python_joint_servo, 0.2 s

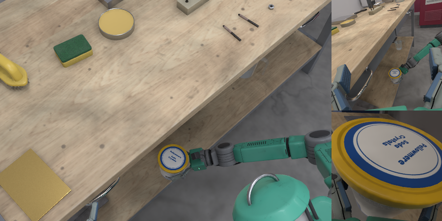R joints 28 41 114 84 -2 -10 46, 539 -167 397, 61 73 -30, 77 -64 0, 102. L joints 139 77 63 142 122 15 -10, 367 156 948, 40 -90 -17, -91 -41 0, 116. Torso joints 22. Camera 140 257 1810, 36 -35 -86, -69 -72 1
right.servo_j([0.495, 0.724, 1.983, 1.465, -0.033, -0.173, 0.805])
right.gripper.move(0.102)
left.servo_j([2.425, 1.342, 1.101, 2.478, 2.135, 0.264, -0.172])
left.gripper.move(0.116)
torso.move(0.022)

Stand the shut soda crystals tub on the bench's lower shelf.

right.servo_j([0.536, 0.592, 2.000, 1.255, -0.022, -0.208, 0.791])
right.gripper.move(0.086)
left.servo_j([2.424, 1.343, 1.102, 2.479, 2.136, 0.263, -0.174])
